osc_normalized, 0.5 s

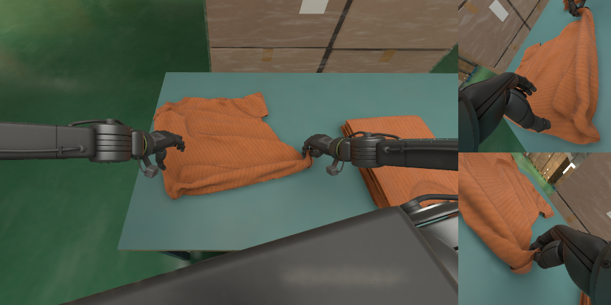R 380 -359 32, 8 2 -100, 96 25 8, 0, tips 7 44 100, 19 44 105, 2 50 107, -10 40 103, -23 42 92. L 434 62 115, 0 1 -100, -68 73 1, 61, tips 12 -3 104, 17 -76 105, 3 -76 105, -11 -76 102, -23 -77 91. Base. Head -15 58. Camera 119 -19 595, 51 -14 -85, -26 -97 0

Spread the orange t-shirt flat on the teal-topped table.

[0.000, 0.000, 0.000, 0.000, 0.000, 0.000, 1.00, 0.000, 0.000, 0.000, 0.000, 0.000, 0.000, 0.000, 0.000, 0.000, 0.000, 0.000, 0.000, 0.000, 0.000, 0.000, 0.027, -0.094, -0.292, 0.003, 0.004, -0.335, -0.53, 0.000, 0.000, 0.000, 0.000, 0.000, 0.000, 0.000, 0.000, 0.000, 0.000, 0.000, 0.000, 0.000, 0.000, 0.000, 0.000, 0.000, 0.000, 0.000, 0.000]
